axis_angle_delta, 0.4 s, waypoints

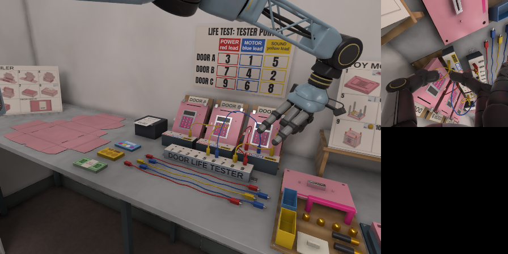R 889 368 154, -12 26 -96, -95 -32 3, 21, tips 0 -23 158, 30 125 157, 0 21 161, -30 124 157. Base. Camera 375 -188 402, 27 90 -34, 96 -27 5

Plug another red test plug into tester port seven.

position: -8.6 2.5 -0.3; rotation: -0.38 0.00 -0.93 26.1; gripper: 2.1; thumb: 0.0 -0.1 0.0; index: 0.0 0.0 0.0; middle: 0.0 0.0 0.0; ring: 0.0 0.0 0.0
base: 0.0 0.0 0.0
